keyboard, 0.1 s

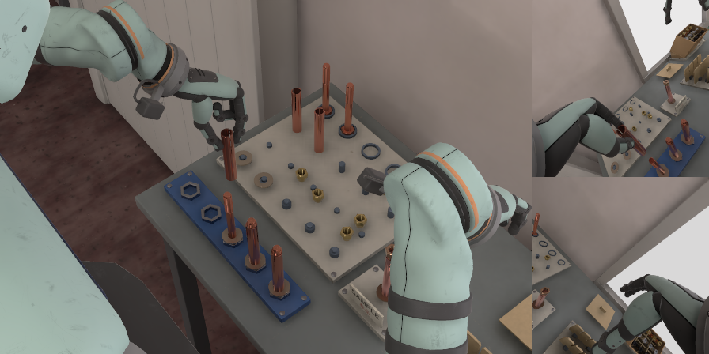R 189 729 488, 0 100 0, 80 0 60, 81, tips 13 -10 103, 18 89 104, 3 90 105. L -83 783 697, 12 97 -21, -89 1 -45, 5, tips 13 -26 105, 13 -50 106, 6 -38 53. Base. Camera 998, -3 78 63, 100 4 0

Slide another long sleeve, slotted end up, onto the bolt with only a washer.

L> f3 x5
